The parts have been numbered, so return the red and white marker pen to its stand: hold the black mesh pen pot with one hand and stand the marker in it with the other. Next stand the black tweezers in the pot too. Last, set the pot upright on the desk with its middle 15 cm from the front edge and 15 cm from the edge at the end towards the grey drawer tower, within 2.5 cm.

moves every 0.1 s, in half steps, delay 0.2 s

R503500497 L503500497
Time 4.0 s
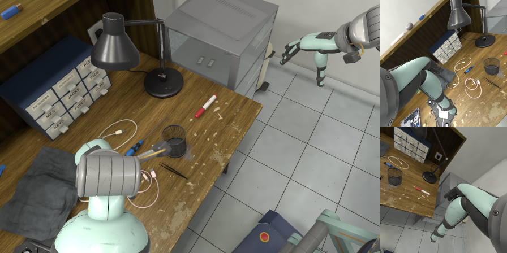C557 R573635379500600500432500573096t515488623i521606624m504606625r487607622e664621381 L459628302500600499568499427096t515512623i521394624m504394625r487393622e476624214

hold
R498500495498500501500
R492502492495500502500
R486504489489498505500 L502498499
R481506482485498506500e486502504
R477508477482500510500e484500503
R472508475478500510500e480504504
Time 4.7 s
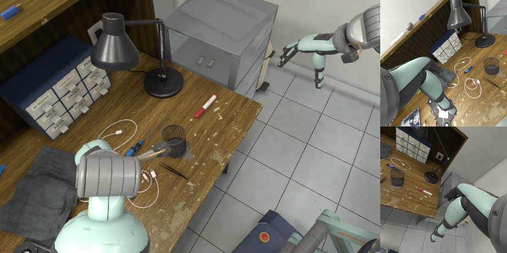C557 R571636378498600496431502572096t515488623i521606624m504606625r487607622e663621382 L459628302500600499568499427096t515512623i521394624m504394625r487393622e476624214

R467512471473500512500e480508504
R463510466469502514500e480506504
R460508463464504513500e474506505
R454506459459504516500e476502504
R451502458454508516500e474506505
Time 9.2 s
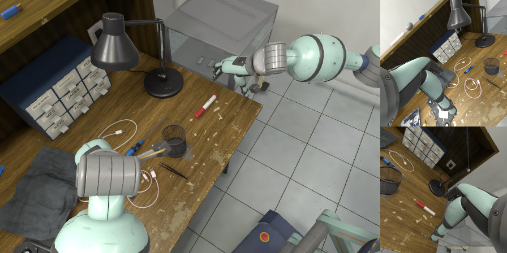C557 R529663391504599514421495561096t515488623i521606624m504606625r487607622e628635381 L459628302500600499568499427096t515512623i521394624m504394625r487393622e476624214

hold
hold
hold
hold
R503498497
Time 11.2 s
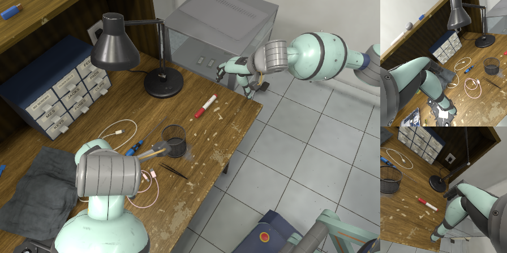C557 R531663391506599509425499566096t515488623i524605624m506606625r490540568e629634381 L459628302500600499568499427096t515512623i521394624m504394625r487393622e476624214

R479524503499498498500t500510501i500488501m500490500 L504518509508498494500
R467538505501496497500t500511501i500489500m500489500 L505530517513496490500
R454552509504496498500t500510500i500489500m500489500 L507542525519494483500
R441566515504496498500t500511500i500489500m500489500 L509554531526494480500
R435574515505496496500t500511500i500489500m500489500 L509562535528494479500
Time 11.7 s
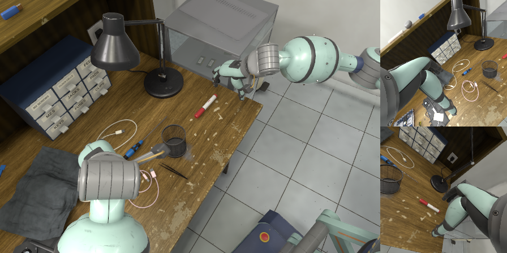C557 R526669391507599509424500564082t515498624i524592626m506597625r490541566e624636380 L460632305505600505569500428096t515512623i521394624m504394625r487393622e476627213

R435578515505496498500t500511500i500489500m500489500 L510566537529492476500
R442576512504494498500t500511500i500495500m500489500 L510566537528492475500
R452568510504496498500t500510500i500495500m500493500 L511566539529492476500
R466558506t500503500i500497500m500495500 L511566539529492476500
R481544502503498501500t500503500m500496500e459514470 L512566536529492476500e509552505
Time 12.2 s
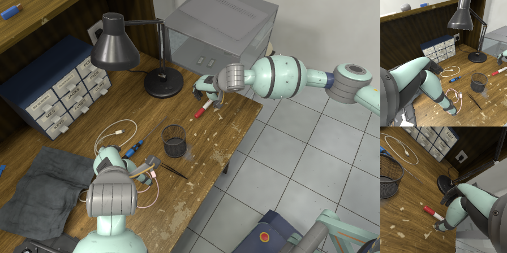C557 R510687396510599512421501562052t515512625i524577626m506581625r490541566e609644373 L463647315522593528574503433096t515512623i521394624m504394625r487393622e478640208

R494528501i500498500m500498500 L512566538532492477500e512552508
R500508500t500510498i499494499m500495499r500500498 L511568539532492477500
Rt500502500i500499500m500499500r500499500 L511568539529494476500
Ri500501500 L511568539529492476500
Rr500500501 L513566540527492477500
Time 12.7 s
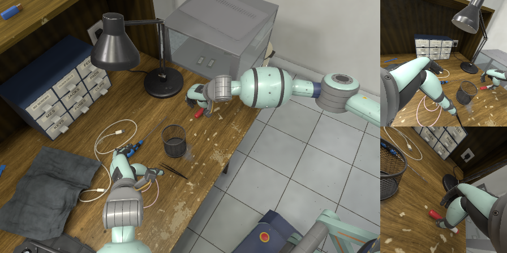C557 R503700398511599513420500560039t515519625i524573626m506574625r490541566e602648369 L466666327538575554579503439096t515512623i521394624m504394625r487393622e481653205

Rt500498500 L518564542524494481500
L519554540521494484500
L520542535517494488500
L516530528509496492500
L515518520
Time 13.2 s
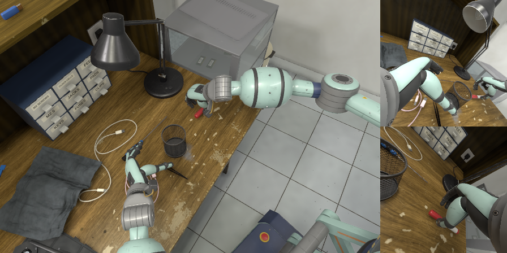C557 R503700398510599514420500560037t515521624i524573625m506572625r490540566e603648369 L470684341548547574584501445096t515512623i521394624m504394625r487393622e488670210

L511506510502500499500
hold
L504498498
hold
hold
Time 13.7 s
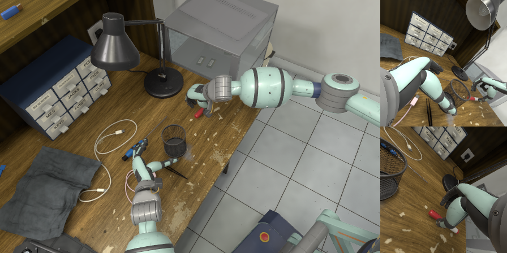C557 R503700398510599514420500560037t515521624i524573625m506572625r490540566e603648369 L472689346549542577584500446096t515512623i521394624m504394625r487393622e491675214

R503498497
hold
L507496495
L507494495
hold
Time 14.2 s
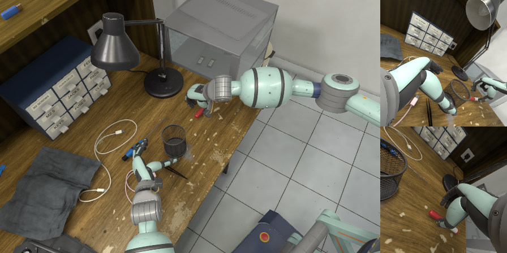C557 R503700398510599514420500560037t515521624i524573625m506572625r490540566e603648369 L472689346549542577584500446096t515512623i521394624m504394625r487393622e491675215

L504498498
hold
hold
R504506498 L509504505
R503516501 L513510514
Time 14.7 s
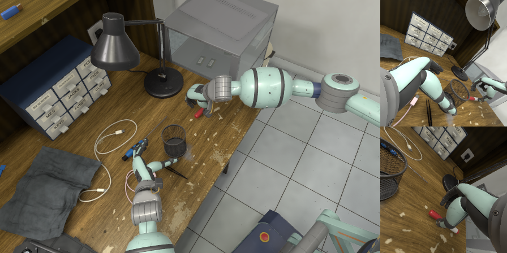C557 R503700398510599514420500560037t515521624i524573625m506572625r490540566e602648369 L473689346549542577584500446096t515512623i521394624m504394625r487393622e491675214

R502528504500502500500 L520520526
R502536505 L527526536
R506538504502502499500 L528526540498498501500
R507530501 L531524541
R504520500 L529520537
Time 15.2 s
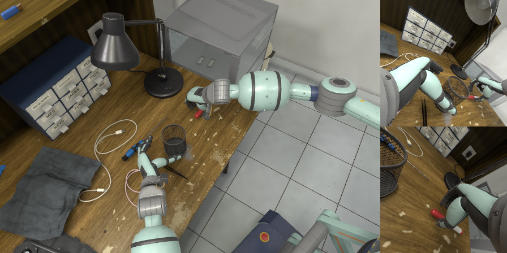C557 R502706399511599513421500561037t515521624i524573625m506572625r490540566e601650367 L476693352549542577584500446096t515512623i521394624m504394625r487393622e493679220

R505514498 L527518532
R507510495 L520512522
L515508513
R505510498 L508504508
hold
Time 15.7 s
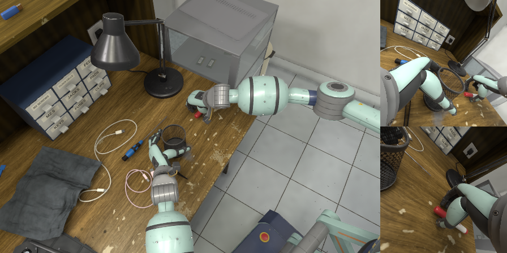C557 R503711400510598515421499561037t515521624i523572625m506572625r490540566e601653366 L482699361548543577585500447096t515512623i521394624m504394625r487393622e498685230

Ri501502501
hold
Ri501503501
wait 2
L502500499
Ri501504501
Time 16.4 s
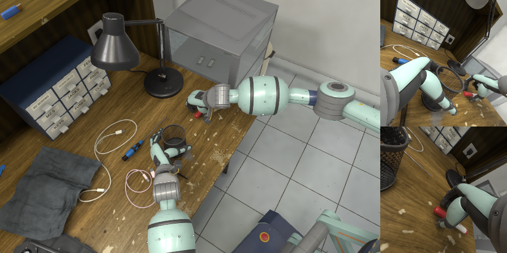C557 R503711400510598515421499561036t515521624i523572625m506572625r490540566e601653366 L483700363548543577585500447096t515512623i521394624m504394625r487393622e499685231

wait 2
Rt500503500i501498500m500497500 Lt500497501i500503501m500503500r500503500
Rt500505500i500496500m500495500 Lt500496501i500505501m500505500r500505500
Ri500495500 Lt500495501m500505500r500505500
Rt500504500m500495500 Lt500496501i500505500m500505500r500505500
Rt500504500i500495500m500495500 Lt500494500i500505500m500505500r500505500
Ri500495500m500495500 Li500505500m500505500r500505500
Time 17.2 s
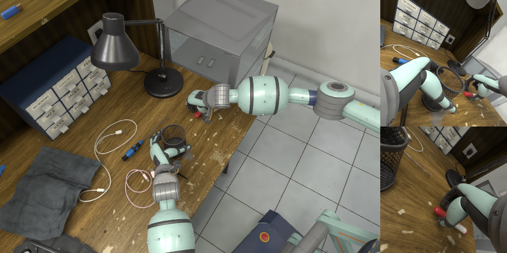C557 R502711400509598515421498561030t515525624i524571625m506568625r490540566e601653366 L482700363548543577585500447095t515508624i521399625m504398625r488398622e499685231

Rt500504500i500494500m500495500 Lt500496500i500505500m500505500r500505500
Rt500504500i500493500m500495500 Lt500496500i500505500m500505500r500505500
Ri500492499m500495500 Lt500495500i500505500m500505500r500505500
Rt500499500i500491499m501500500 Li500505500m500505500r500505500
Ri500491499 Lt500501500i500501500m500505500r500505500
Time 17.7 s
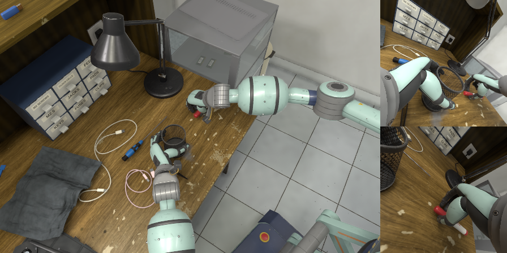C557 R502710400509598515421498561021t515529624i524569626m506562626r490540566e601653366 L482700363548543577585500447080t515501624i521407625m504405625r488405622e499685231

Rm500501499 Lt500492501i500504501m500502500r500505500
Ri500492499 Lt500482501i500508501m500503500
Ri500492499 Lt501473499i500513500m500505500
Ri500492499 Lt501475499r500504500
Ri500492499 Li500513500m500507500
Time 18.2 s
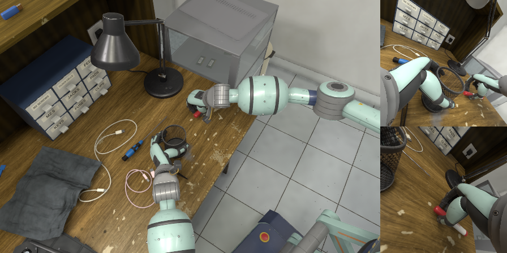C557 R502710400509598515421498561020t515528624i524564626m506562625r490540566e601653366 L482700363548543577585500447075t515499625i521410626m504408625r488411621e499685231

Rt500502500i499496499
Rt500510498i498494498m500496499r500500499 Lt500477499
Rt501519495i498490496m500492497r500500497
Rt503524492i498486495m500490496
R508508494r500500497 L504498498
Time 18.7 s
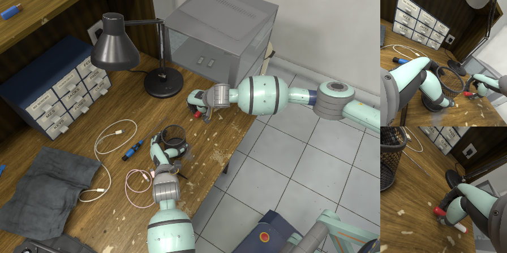C557 R502710400509598515421498561017t515528624i524560626m506562625r490540566e601653366 L482700363548543577585500447073t516497625i521410626m504408625r488411621e499685231

R507496495499500498500i497485495m499489495r500500497 L504492498
R505484496 L504484500
R503468497498500501500t502519493i497487495m499491496r500500497 L509476505500498500500
R503454492497500503500t502516495i498490496m500493497r500501497 L517472514500492500500
R501438488492498506500m500494498 L526470530500486500500
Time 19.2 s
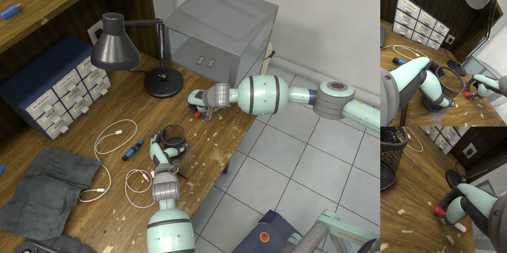C557 R503709400510598514421499561014t515530624i524559626m506560624r490540561e602652367 L482699363548543577585500447073t516497625i521410626m504408625r487411621e499685231

R498422486484498509500i499492497r500501497e488468503 L534474542500480500500
R495410483480500513500e493466503 L539480549500476500500
R492402477475500518500e495470502 L539488549500476500500
R493398475471498519500r500501499e492472501 L533490540503480501500
R492396473470498522500e489474500 L523496527500486500500
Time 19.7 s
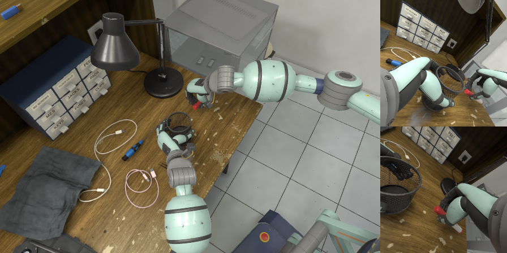C557 R501692397503600504421500561014t515530624i524558625m507560625r490542557e604645370 L488692372536543583592500460073t516497625i521410626m504408625r487411621e510692243

R492396473468498523500e488474499 L511498510
R492400473468498521500
R492412471469498520500 L501496497
R491426469470498522500
R490444472468498523500
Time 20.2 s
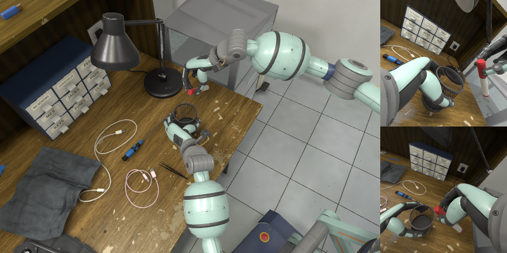C557 R498666390485596478420501560014t515530624i524558625m507560625r490543556e607638373 L492691379527543586595500470073t516497625i521410626m504408625r487411621e520695252

R491462474468498521500
R492476473469498520500
R492488473470498522500
R492490471468498523500
R492492471470498522500
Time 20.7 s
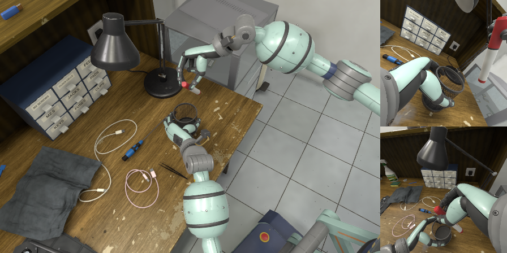C557 R494649381467579448418503557014t515530624i524558625m507560625r490543556e607640373 L492691379527543586595500470073t516497625i521410626m504408625r487411621e520695252

R492494471471500519500
R493498475475500518500
R496502480480498515500
R498506486487498510500 Lt499477499i499514500r501505500
R500508489492500506500
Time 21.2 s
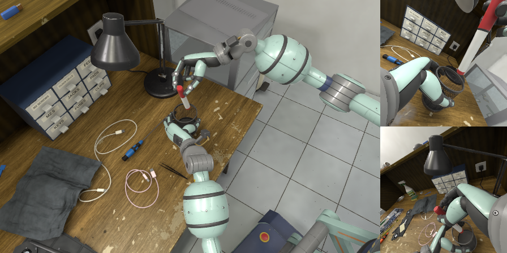C557 R490647374455554429417503555014t515530624i524558625m507560625r490543556e608651371 L492691379527543586595500470073t516497625i521410626m504408625r487411621e519695252

R501506493
R503500497498500501500
hold
hold
R503498497504500498500
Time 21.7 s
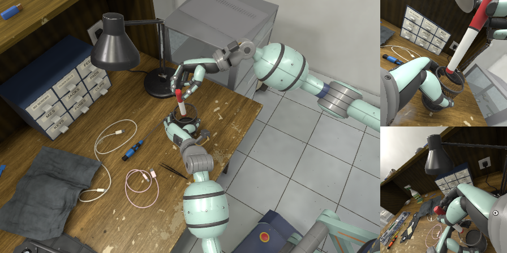C557 R489649372453546425416503554014t515530624i524558625m507560625r490543556e608656369 L492691379527543586595500470073t515497625i521411626m504408625r488411621e519695252

R504500498509500496500
R506504499515500495500
R507512501517498495500
R509528500515498494500e490492498
R510546502509500496500
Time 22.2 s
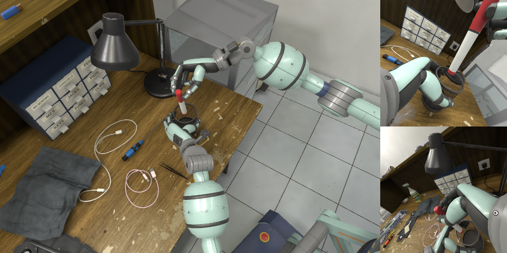C557 R489650372454551427416501554014t515530624i524558625m507560625r490543556e608654370 L492691379527543586595500470073t515497625i521411626m504408625r488411621e519695252

R511558506
R511560506
R511560504t503517495i498493498m499493497
R509554500
R505544498502500499500
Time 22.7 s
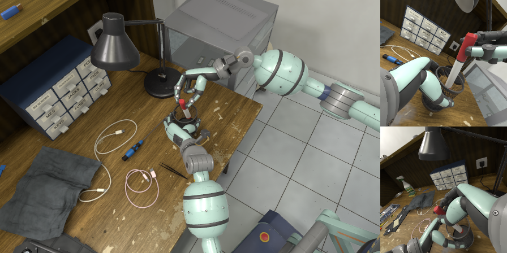C557 R491663374456558431415500553014t515530624i524558625m507560625r490543556e611659369 L492691379527543586595500470073t515497625i521411626m504408625r488411621e519695252

R503534497
R503522497
R505510496
Rt500517495i499491497m500494498
R504498498
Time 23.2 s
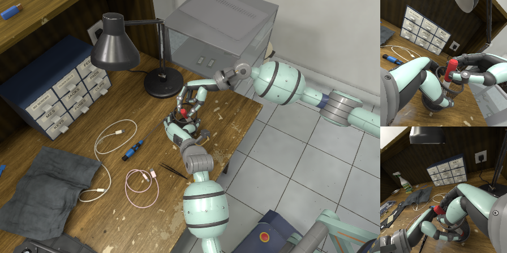C557 R492675375457558431415500553014t517530624i524559626m506559624r490543556e612664367 L492691379527543586595500470073t515497625i521411626m504408625r488411621e519695252

hold
R503496497
Lt501477499m501507499
hold
hold
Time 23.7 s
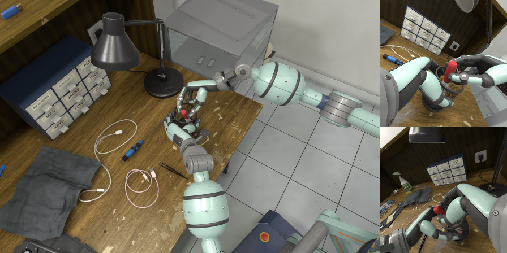C557 R492676375457558431415500553014t516530624i525559626m506560625r490543556e612665367 L492691379527543586595500470073t515497625i521411626m504408625r488411621e519695252

R505496496
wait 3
Rt500509498i499496499m500497499
Rt499500500i500499500m500499500
Rt500499500i500501500m500501500
hold
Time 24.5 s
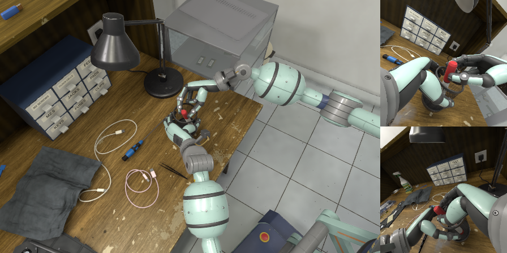C557 R492676375457558431415500553014t516530624i525559626m506560625r490543556e612665367 L492691379527543586595500470073t515497625i521411626m504408625r488411621e519695252

Rt501500500i500501500m500502500
Ri500502500
Rt500496500i500506500m500505500
Rt500493499i499511499m500508500r500498505
Rm500508500r500497506
